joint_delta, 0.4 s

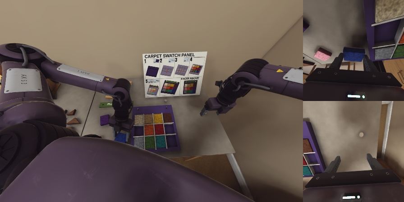R joints 112 35 -121 101 -69 14 -53, 489 -174 942, 0 0 -100, 44 -90 0, 84. L joints 100 61 -127 132 -75 12 -20, 209 239 875, -47 -3 -88, 7 -100 -1, 63. Torso joints 735. Base. Head 22 55. Camera 123 28 1435, 54 21 -82, 37 -93 0

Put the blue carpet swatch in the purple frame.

R499500499499501499500500 L492520563518575549784488 T501 B500500500
